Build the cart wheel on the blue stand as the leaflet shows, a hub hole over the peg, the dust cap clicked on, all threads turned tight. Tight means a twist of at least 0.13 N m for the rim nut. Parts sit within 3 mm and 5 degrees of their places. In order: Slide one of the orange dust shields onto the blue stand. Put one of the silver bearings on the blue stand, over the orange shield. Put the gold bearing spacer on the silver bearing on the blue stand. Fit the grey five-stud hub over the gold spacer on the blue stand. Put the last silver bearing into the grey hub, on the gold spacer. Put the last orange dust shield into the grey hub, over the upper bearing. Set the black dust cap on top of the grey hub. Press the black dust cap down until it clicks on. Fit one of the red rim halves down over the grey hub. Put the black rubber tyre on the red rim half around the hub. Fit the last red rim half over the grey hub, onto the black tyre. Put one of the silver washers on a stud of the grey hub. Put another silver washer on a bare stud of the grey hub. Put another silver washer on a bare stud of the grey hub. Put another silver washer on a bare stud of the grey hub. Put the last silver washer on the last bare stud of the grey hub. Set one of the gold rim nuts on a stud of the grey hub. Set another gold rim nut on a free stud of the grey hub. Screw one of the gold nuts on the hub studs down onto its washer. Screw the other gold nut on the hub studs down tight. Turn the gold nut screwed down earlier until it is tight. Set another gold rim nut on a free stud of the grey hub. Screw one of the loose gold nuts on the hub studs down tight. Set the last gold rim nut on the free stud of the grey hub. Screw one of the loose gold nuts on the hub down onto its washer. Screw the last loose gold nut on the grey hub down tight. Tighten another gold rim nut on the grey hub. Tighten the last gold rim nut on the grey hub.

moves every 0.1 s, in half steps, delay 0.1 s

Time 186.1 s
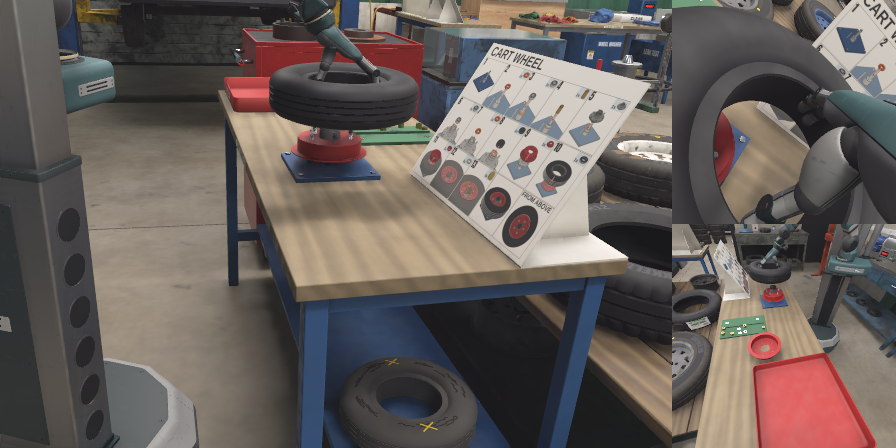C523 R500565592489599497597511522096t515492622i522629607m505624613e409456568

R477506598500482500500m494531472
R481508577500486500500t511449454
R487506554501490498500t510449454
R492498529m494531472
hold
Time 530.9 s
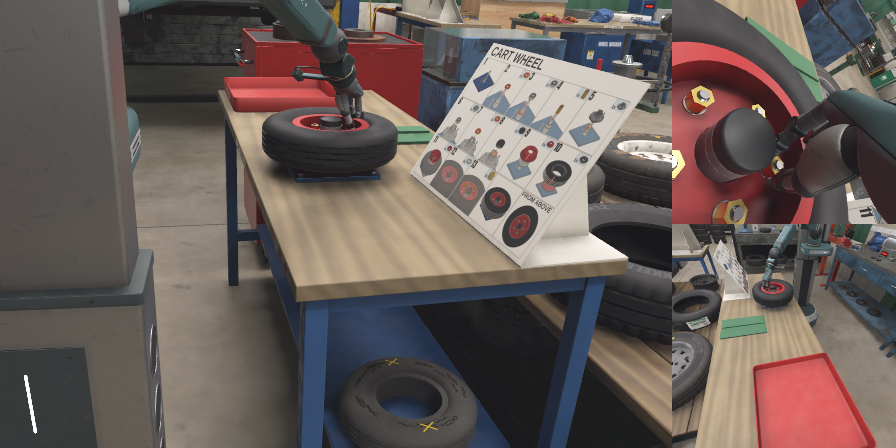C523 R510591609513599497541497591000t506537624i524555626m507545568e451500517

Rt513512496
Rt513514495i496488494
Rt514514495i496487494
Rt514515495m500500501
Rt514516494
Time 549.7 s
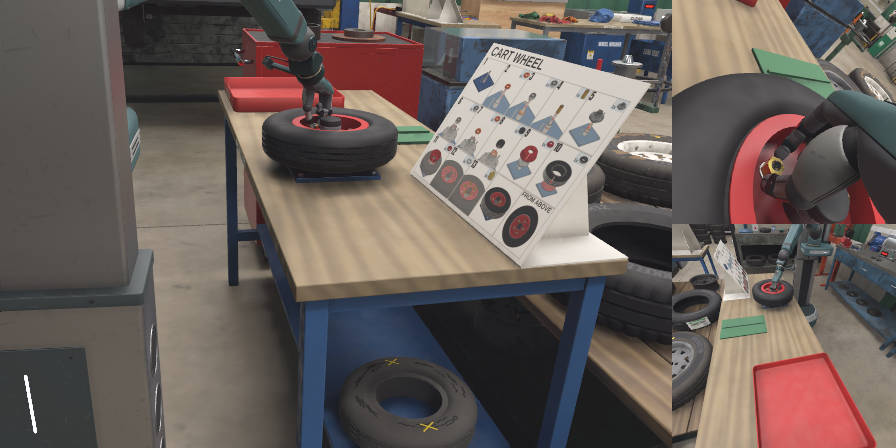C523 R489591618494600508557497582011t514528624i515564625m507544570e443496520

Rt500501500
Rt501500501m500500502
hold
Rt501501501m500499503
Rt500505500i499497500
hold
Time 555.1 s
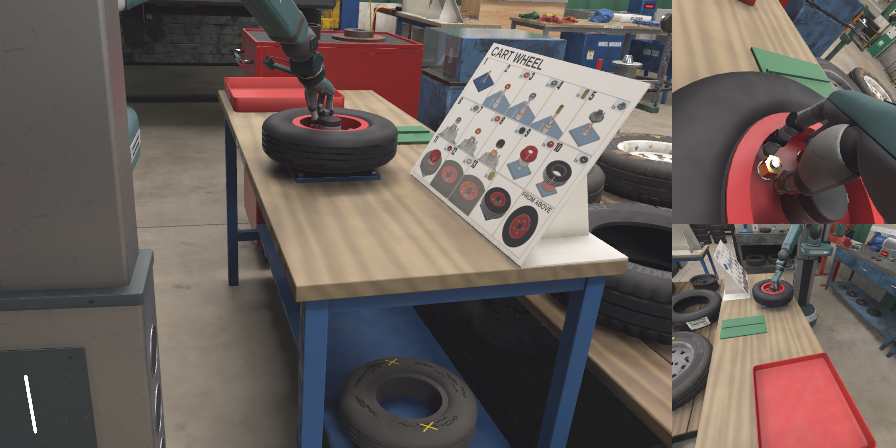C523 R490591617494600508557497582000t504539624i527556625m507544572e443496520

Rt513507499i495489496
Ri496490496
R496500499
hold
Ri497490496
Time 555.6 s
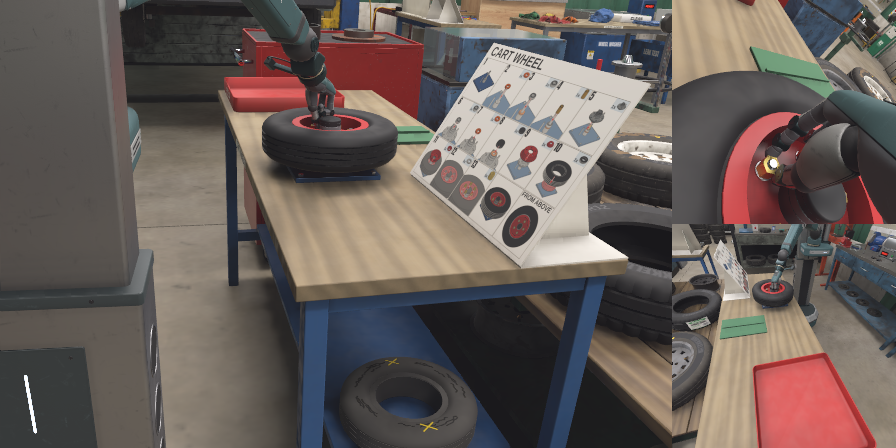C523 R490591617494600508557497582000t506541624i523557625m507544572e443496520

hold
R497498500
hold
Rt511507498
Rt506507498i499490496
Rt500499500i502498499
Rt495494501i504503500
Rt497493501i503504500
Rt502491501i498506500
R501500498t508492500i493506500
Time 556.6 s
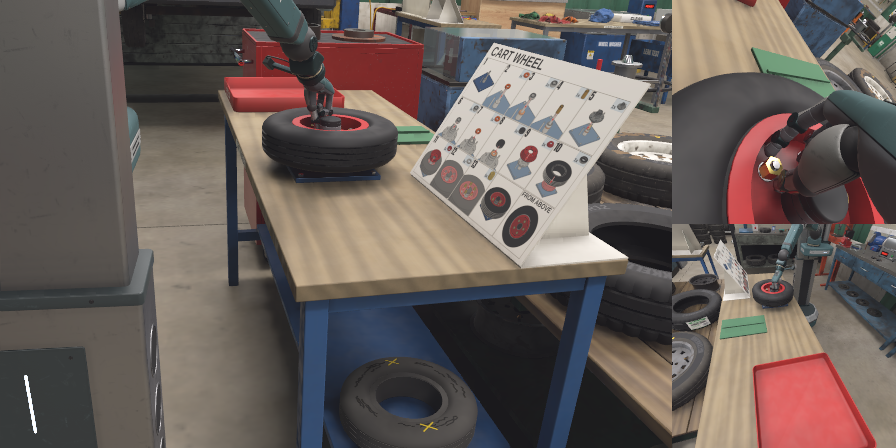C523 R489591618494600508557497582002t503534624i526560625m507544572e443496520

Rt511494500i490505500
Rt499501500i500499500
Rt501500500i498500500m500500501
Rt504499500i497501500m499500502
Rm499500502
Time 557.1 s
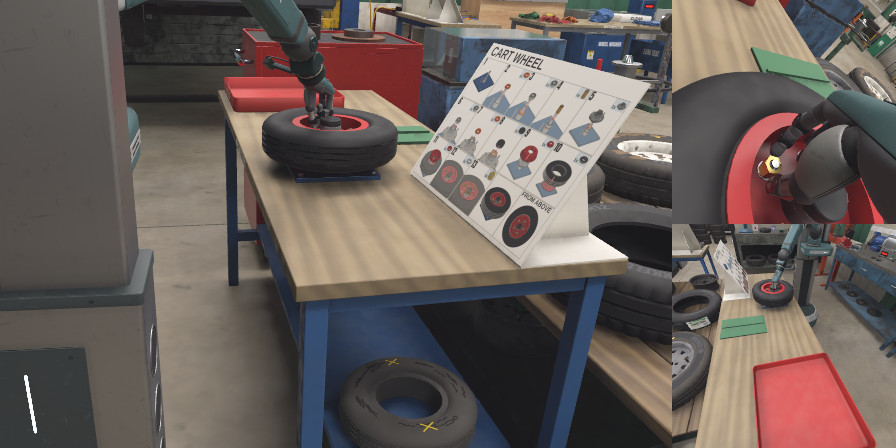C523 R489591617494600508557497582008t510531625i519564625m507543573e443496520

R500490500t505496500i496503500
R500472500m500500501
R500456500
R497456500
R499464502
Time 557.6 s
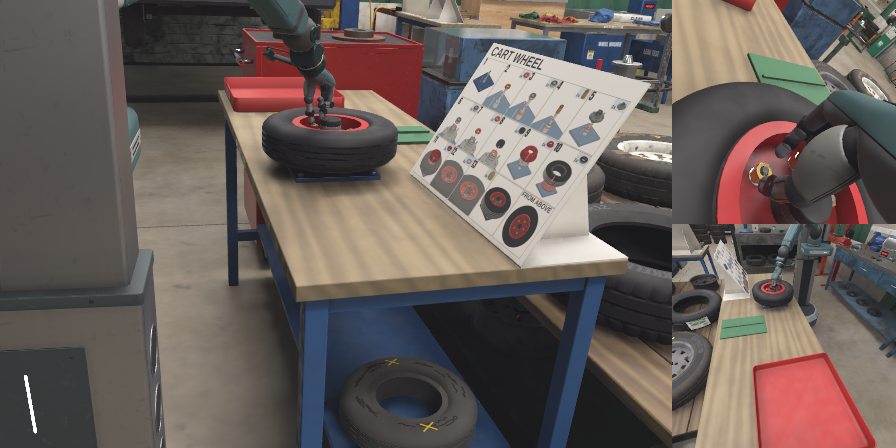C523 R489583617494600508557497582013t515527625i515566625m506543574e443492518

R499482502
hold
R500500500
hold
R500500500500498497500
R500498500499492492500
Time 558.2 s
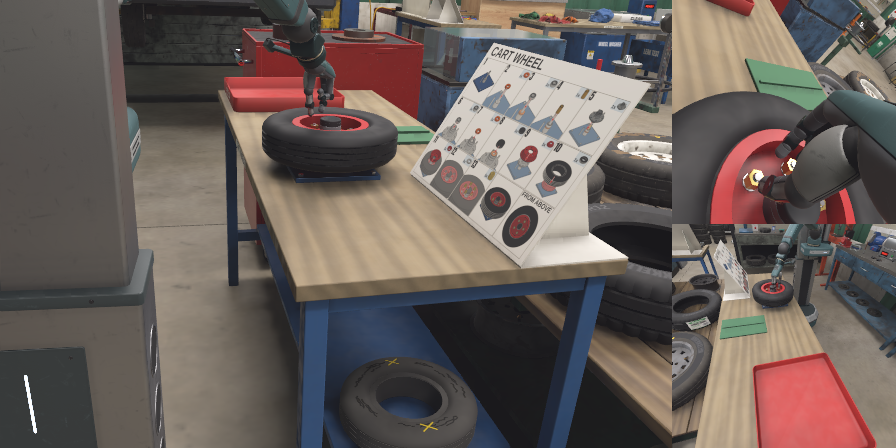C523 R489581618494600508557497582013t515527625i515567625m506543574e442490518

R498498499499484486500
R498496499499476479500
R498498499499474476500
R498496499499474476500
R497498497499478479500
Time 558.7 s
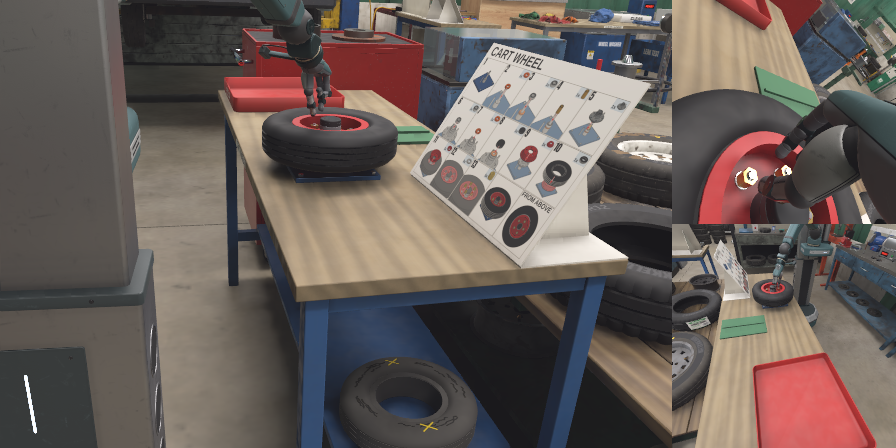C523 R490581617510599507539490592013t515527625i515567625m506543574e441488517

R497496500500484484500
R497500500499490492500
R500500500
R500500500498498499500
hold
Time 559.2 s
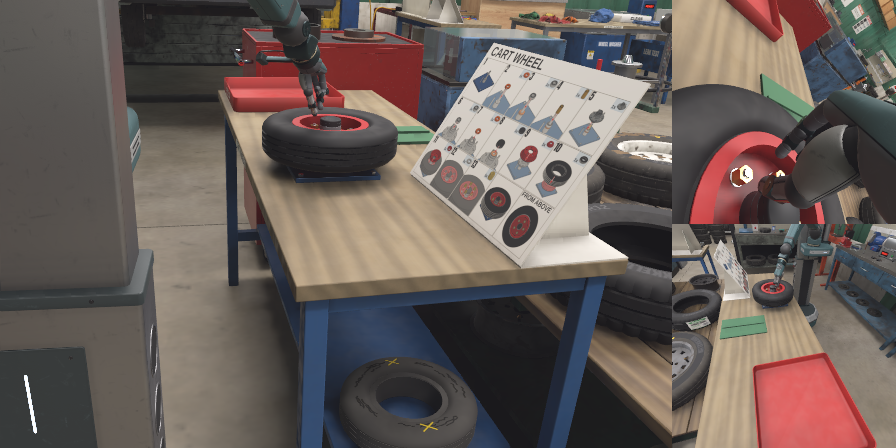C523 R490580617518598507530487595014t515527625i515567625m506543574e441487517

hold
Rt513499500
hold
Rt512499500
Rt508499499
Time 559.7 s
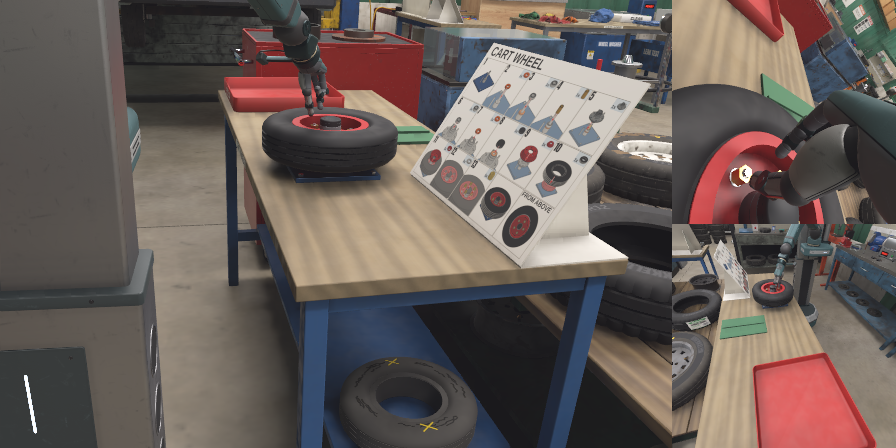C523 R490580617518598507530488595015t527526625i515567625m506543574e441487517

hold
hold
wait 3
Rt495501501
hold
hold
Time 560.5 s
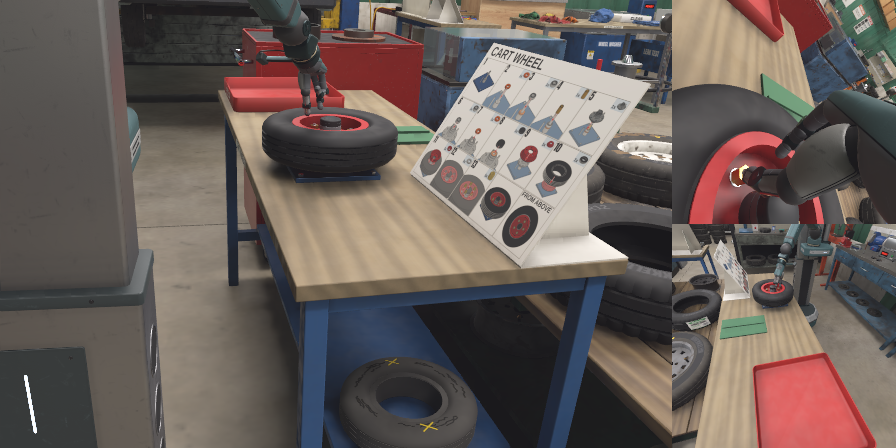C523 R490580617518598507530488595015t530525624i515567625m506543574e441487517

Rt498500500
hold
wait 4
R500518500
R500534497
R500542497
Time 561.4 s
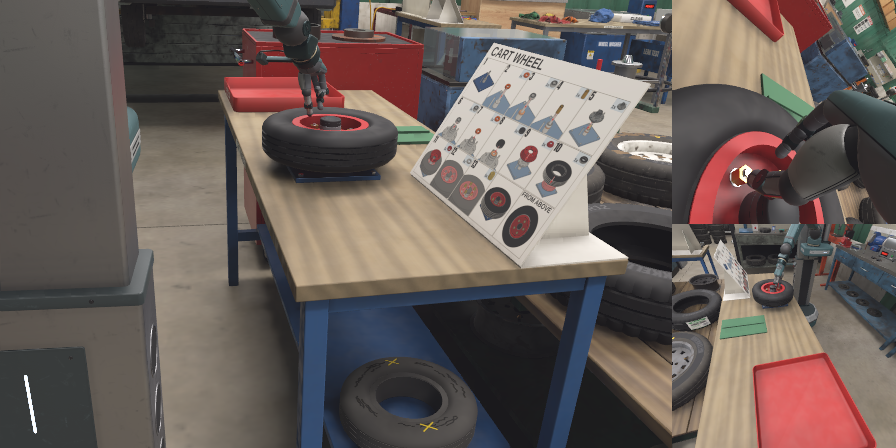C523 R490581617518598507530488595015t527525625i515567625m506543574e441488517

R500536500
R500532500
R500524500
R500514500
hold
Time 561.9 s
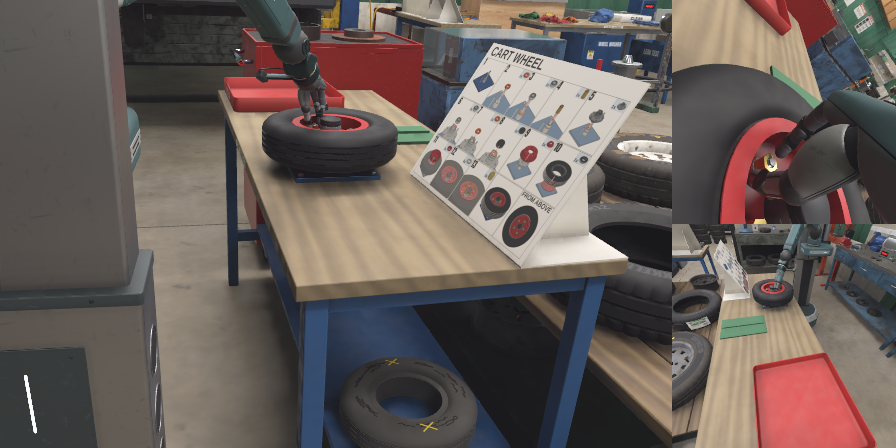C523 R490590617518598507530488595015t527525625i515567625m506543574e442493519

hold
hold
hold
Rt499507500i504493500
hold
Ri504493500
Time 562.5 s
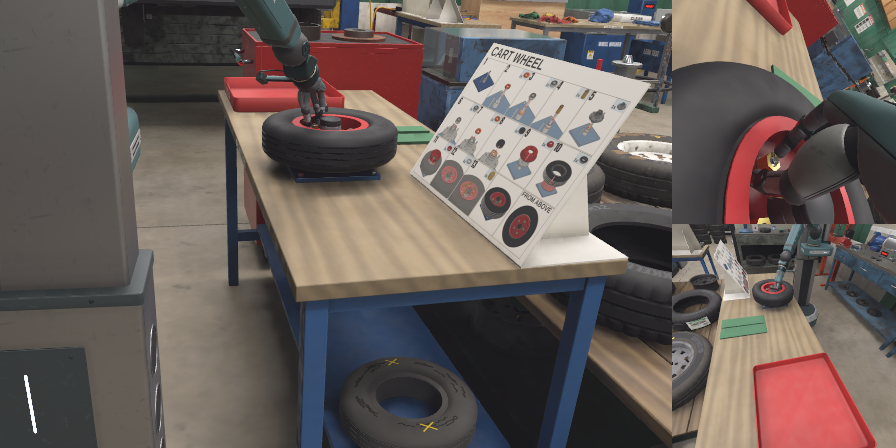C523 R490591617518598507530488595009t526530625i519562626m506543574e442493519

Rt500505500i503496500
Rt500502500
Ri502498499
hold
Rt500503499i500497498
Rt500502499
Ri498498500
Rt502501499i498498500
Rt502502500i497498501
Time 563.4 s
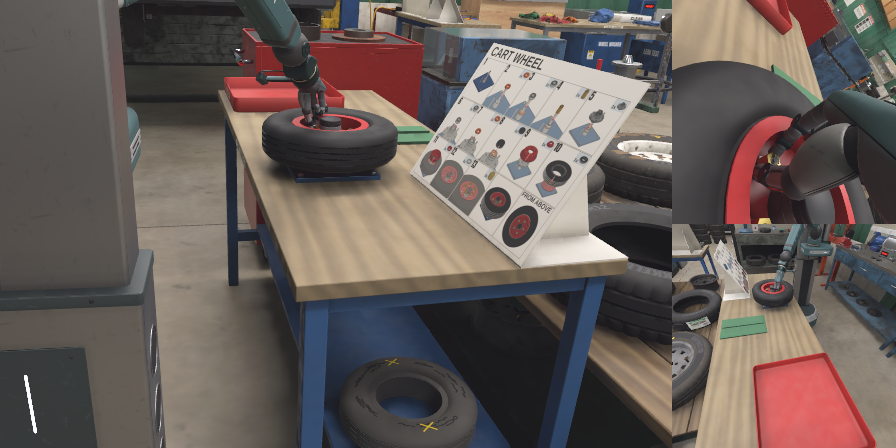C523 R490591617518598507530488595005t526532624i521560626m506543574e442493519

Rt502503500i498497500
R504498498t502504500
R508498496500502500500t502505500i502495498
R508500496
hold
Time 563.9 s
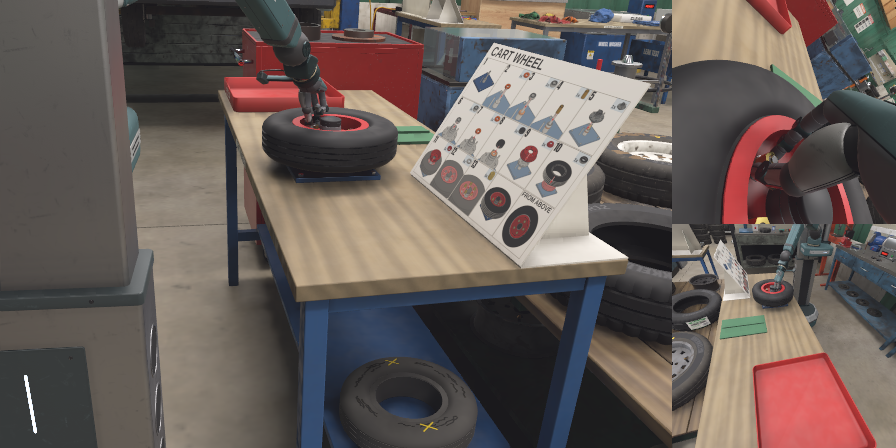C523 R490590617518598507530488595004t529533625i521560626m506543574e442493519

R504500498
Rt496498499i500501500
Rt493496498
R500500500t498494497i499502500
Rt502496498
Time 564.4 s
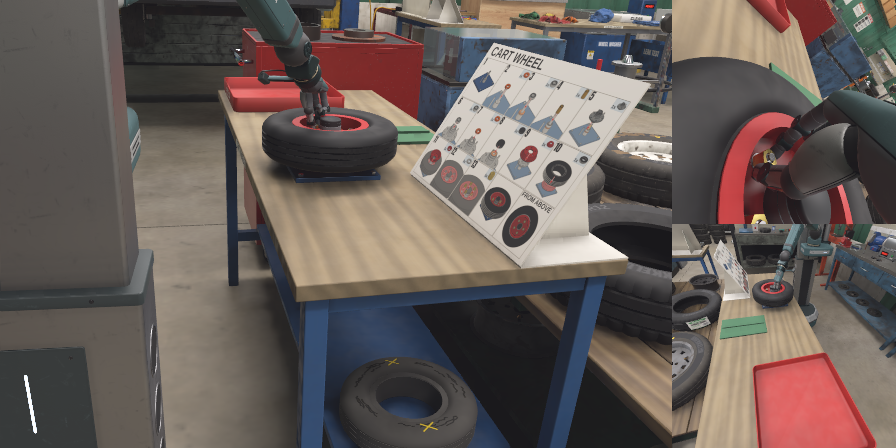C523 R491590617518598507530488594005t525532624i521560626m506543574e442493519

Rt506500500i499499499
Rt505502502i500498500
Rt504503502
Rt502502501i501496500
Rt502503500i502495499
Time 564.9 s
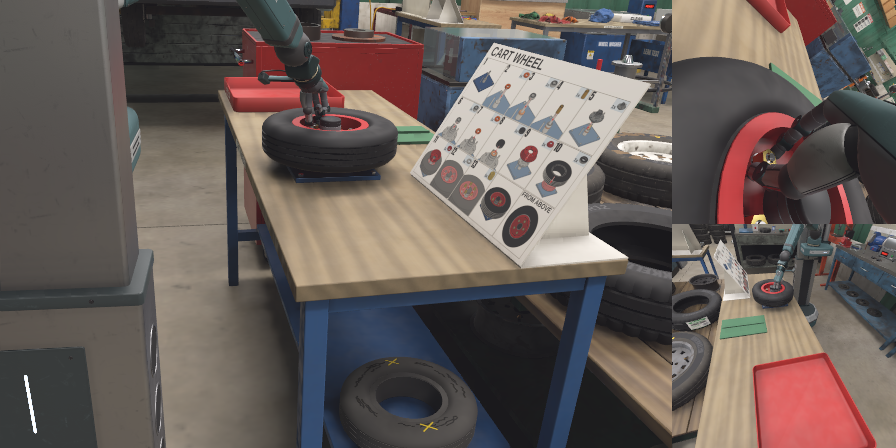C523 R491590617518598507530488594007t531531625i521561626m506543574e442493519

Rt501504499i501493498
Rt502505499
Rt502506498i499492497
Rt502506497i498492496
Rt501507497i497492497
hold
Rt499505501i500495500
